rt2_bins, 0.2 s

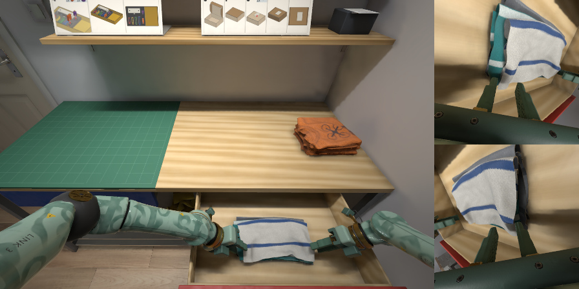R 369 -339 693, 1 64 -76, -1 -76 -64, 32. L 368 -74 689, -2 -64 -77, 0 -77 64, 32. Base. Head 0 43. Camera 152 0 1371, 73 0 -68, 0 -100 0

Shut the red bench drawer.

0 132 124 147 108 128 128 182 132 133 147 148 127 129 181 128 128 128 128 128
